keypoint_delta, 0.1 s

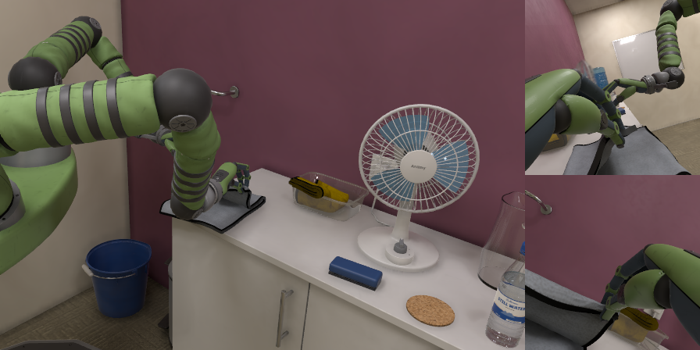R -22 540 1211, 44 60 67, 32 -80 50, 3, tips 15 35 146, 22 51 143, 7 54 143. L -203 540 1325, 36 63 -69, -57 73 37, 0, tips 15 -35 146, 23 -49 143, 6 -51 144. Camera 1429, 3 38 93, 100 -7 0

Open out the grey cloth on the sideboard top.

R477531463503489508500496502t502521497i499489496m500493497 L479524467505505507503505506t501479497i497510495m500507496
